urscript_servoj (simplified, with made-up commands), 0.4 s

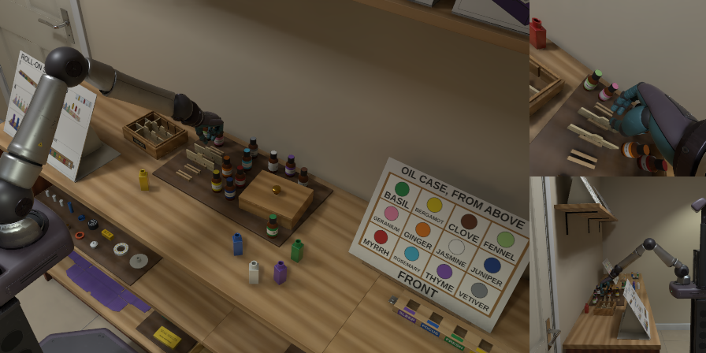R joints -8 50 -25 83 -110 -21 117, 707 -64 95, 6 0 -100, 100 -1 6, 12, tips 15 34 124, 23 60 126, 6 61 125, -10 40 66, -22 39 60. Torso joints 725. Base. Camera -330 -1042 1207, 60 43 -67, 59 -80 2
servoj([-0.1323, 0.8650, -0.4356, 1.4431, -1.9154, -0.3690, 2.0460])
rq_move(224)
set_thumb([0.015, 0.034, 0.124])
set_index([0.023, 0.060, 0.126])
set_middle([0.006, 0.061, 0.125])
set_ring([-0.010, 0.040, 0.066])
set_little([-0.022, 0.039, 0.060])
set_torso([0.725])
set_base([0.000, 0.000, 0.0000])

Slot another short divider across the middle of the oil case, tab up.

servoj([-0.0520, 0.9235, -0.3029, 1.4459, -1.8003, -0.2730, 1.8747])
rq_move(223)
set_index([0.023, 0.060, 0.125])
set_ring([-0.010, 0.040, 0.065])
set_little([-0.021, 0.039, 0.060])
